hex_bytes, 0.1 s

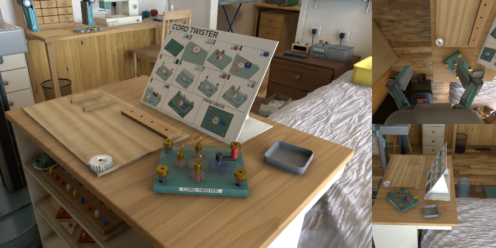R -231 104 610, 0 100 0, 69 0 73, 96. Base. Camera 430, 1 44 90, 100 -2 0

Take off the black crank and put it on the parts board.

8008008008008008000007FF88A7FF
